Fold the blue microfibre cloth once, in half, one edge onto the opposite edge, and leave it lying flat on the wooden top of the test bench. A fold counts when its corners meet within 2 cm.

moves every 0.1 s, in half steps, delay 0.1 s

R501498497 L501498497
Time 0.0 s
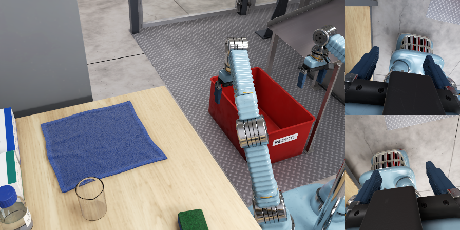C540 R652723573500600500592500538094e698696515 L559716535500600500592500538094e567696465

R501492497 L501492497
R500478500e498482501 L501480497e501482502
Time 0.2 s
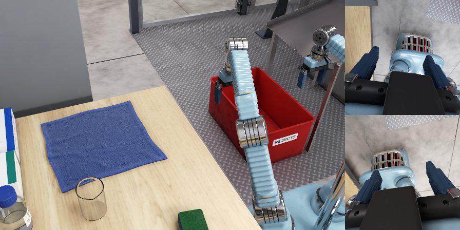C540 R652724573500600500592500538094e698696515 L559716534500600500592500538094e567696465

R500462500e498464501 L500462500e501464502
R501446497e499450503 L500446500e499450503
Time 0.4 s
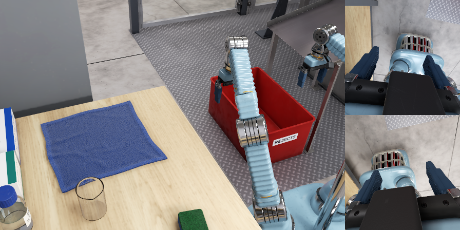C540 R652720573500600500592500538094e698693516 L559713534500600500592500538094e568693465

R501438497e497450503 L499438498e501452508
R502440499e495452504 L501440497e500452506
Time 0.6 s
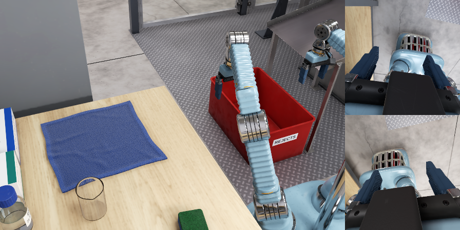C540 R652714573500600500592500538094e698688516 L558707534500600500592500538094e568688466

R500446500e496452501 L502446499e501452504
R499450498e500452500 L502450499e501452502
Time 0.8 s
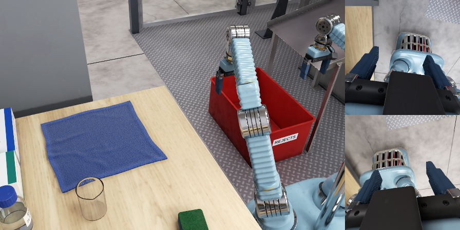C540 R652709573500600500592500538094e697683516 L559702534500600500592500538094e568684466

R499454498e502452499 L499454498e499452498
R501466497e506456498 L499466498e497456492
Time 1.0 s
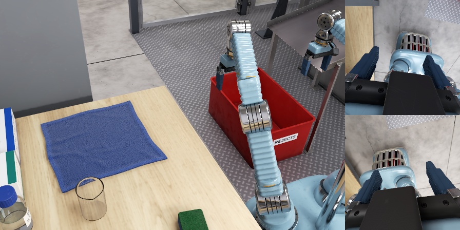C540 R652706573500600500592500538094e697681516 L559699535500600500592500538094e568682466

hold
hold
